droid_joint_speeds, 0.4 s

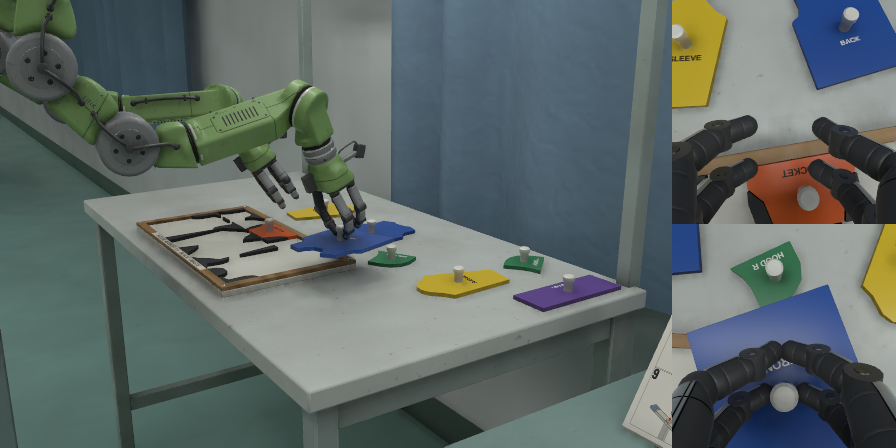R joints 10 -13 43 75 36 -101 107, 549 -257 100, 37 2 -93, 7 -100 1, 0, tips 18 -8 146, 18 6 146, -18 16 146, -18 -16 146. L joints -17 -24 67 50 16 -72 118, 571 59 93, 51 -10 -85, -18 -98 0, 40, tips 18 28 147, 18 -28 147, -18 -28 146, -18 28 147. Torso joints 798. Base. Camera -160 -1426 491, 49 83 -27, 86 -51 -2

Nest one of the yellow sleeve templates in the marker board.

[-0.71, -0.45, 0.17, 0.25, -0.48, 0.01, 1.27, 1.00, 0.000, 0.000, 0.000, 0.000, 0.000, 0.000, 0.000, 0.000, 0.000, 0.000, 0.000, 0.000, 0.36, 0.89, -0.42, -0.56, 0.10, 0.11, -0.33, 0.68, 0.000, 0.000, 0.000, 0.000, 0.000, 0.000, 0.000, 0.000, 0.000, 0.000, 0.000, 0.000, 0.000, 0.000, 0.000, 0.000]
